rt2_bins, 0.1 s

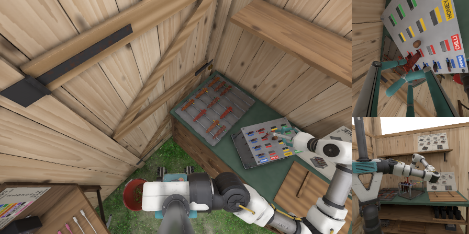R 294 -539 257, 51 14 -85, -65 71 -27, 45, tips 0 -18 200, -38 -22 122, -21 12 200. Base. Camera 47 -13 1034, 42 0 -91, -1 -100 -1

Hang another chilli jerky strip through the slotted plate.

0 128 128 118 126 136 128 196 128 128 128 128 128 128 128 128 128 128 128 128
